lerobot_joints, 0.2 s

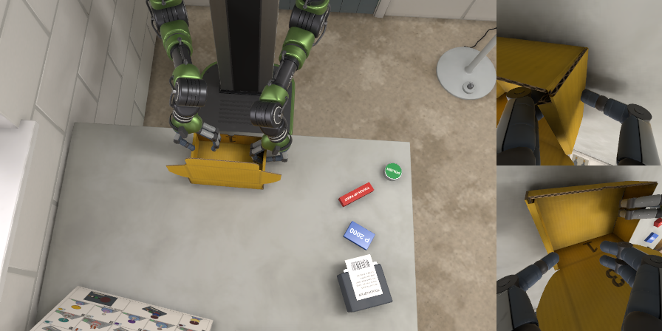R joints -20 1 113 -23 -105 -71, 500 -74 120, 29 38 -88, -5 92 38, 58, tips 0 -38 137, 12 37 139, -12 37 139. L joints -18 -2 99 -26 -89 -71, 494 110 12, 25 -30 -92, 9 96 -28, 3, tips 0 9 126, 12 -11 129, -12 -11 129. Torso joints 750. Base. Camera 969 108 1435, -30 -3 -95, -8 100 -1
{"right_j1.pos": -20.0, "right_j2.pos": 1.2, "right_j3.pos": 113.1, "right_j4.pos": -22.7, "right_j5.pos": -104.8, "right_j6.pos": -71.3, "right_grip.pos": 46, "right_thumb_x.pos": 0.0, "right_thumb_y.pos": -37.8, "right_thumb_z.pos": 137.1, "right_index_x.pos": 11.5, "right_index_y.pos": 36.9, "right_index_z.pos": 138.5, "right_middle_x.pos": -11.5, "right_middle_y.pos": 36.8, "right_middle_z.pos": 138.6, "left_j1.pos": -17.8, "left_j2.pos": -2.2, "left_j3.pos": 98.8, "left_j4.pos": -26.5, "left_j5.pos": -89.1, "left_j6.pos": -71.1, "left_grip.pos": 3, "left_thumb_x.pos": 0.0, "left_thumb_y.pos": 9.2, "left_thumb_z.pos": 126.0, "left_index_x.pos": 11.5, "left_index_y.pos": -11.2, "left_index_z.pos": 129.0, "left_middle_x.pos": -11.5, "left_middle_y.pos": -11.1, "left_middle_z.pos": 129.1, "t1.pos": 749.9, "forward.pos": 0.0, "left.pos": 0.0, "turn_left.pos": 0.0}

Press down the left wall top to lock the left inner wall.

{"right_j1.pos": -23.2, "right_j2.pos": 8.0, "right_j3.pos": 106.3, "right_j4.pos": -16.7, "right_j5.pos": -108.0, "right_j6.pos": -67.5, "right_grip.pos": 50, "right_thumb_x.pos": 0.0, "right_thumb_y.pos": -40.4, "right_thumb_z.pos": 139.7, "right_index_x.pos": 11.5, "right_index_y.pos": 39.9, "right_index_z.pos": 140.7, "right_middle_x.pos": -11.5, "right_middle_y.pos": 39.3, "right_middle_z.pos": 140.7, "left_j1.pos": -17.8, "left_j2.pos": -2.2, "left_j3.pos": 98.7, "left_j4.pos": -26.4, "left_j5.pos": -88.9, "left_j6.pos": -71.0, "left_grip.pos": 0, "left_thumb_x.pos": 0.0, "left_thumb_y.pos": -3.5, "left_thumb_z.pos": 117.9, "left_index_x.pos": 11.5, "left_index_y.pos": 0.4, "left_index_z.pos": 122.9, "left_middle_x.pos": -11.5, "left_middle_y.pos": 1.0, "left_middle_z.pos": 122.9, "t1.pos": 749.8, "forward.pos": 0.0, "left.pos": 0.0, "turn_left.pos": 0.0}
